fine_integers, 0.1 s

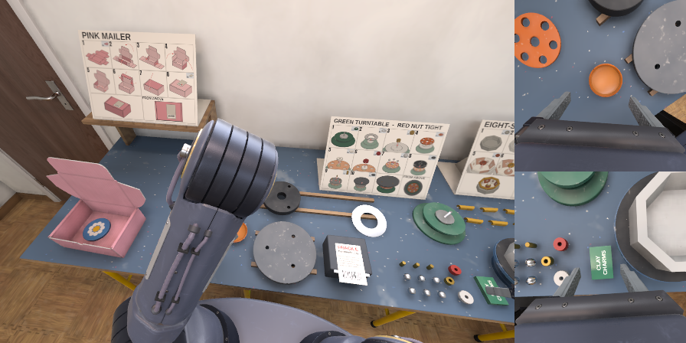R 328 -650 57, 34 3 -94, 10 -100 0, 74. L 381 182 89, 13 -11 -99, -65 -76 -1, 109. Base. Head 10 48. Camera 49 11 742, 66 12 -74, 17 -98 0
32787,-65005,5750,-30767,-1478,-5360,7424,38127,18192,8933,28855,-10689,2514,10898,0,0,0,1745,8382

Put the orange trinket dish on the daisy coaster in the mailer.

32806,-64995,5748,-30761,-1482,-5356,7424,39038,15809,5991,28662,-10955,2500,10897,4,2,0,1739,8383
